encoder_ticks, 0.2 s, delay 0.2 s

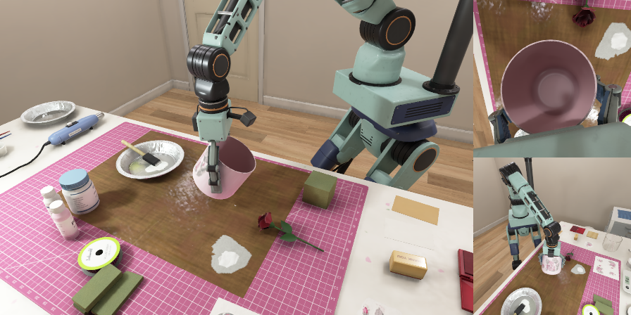R joints 4 49 28 90 -26 50 58, 554 139 84, -3 0 -100, 43 90 -1, 124. Torso joints 344. Camera 679 741 553, -22 -79 -57, -96 29 -4
2096,2601,2362,3070,1750,2616,2711,124,344

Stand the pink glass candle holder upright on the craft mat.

2143,2728,2414,2885,1842,2818,2587,112,344
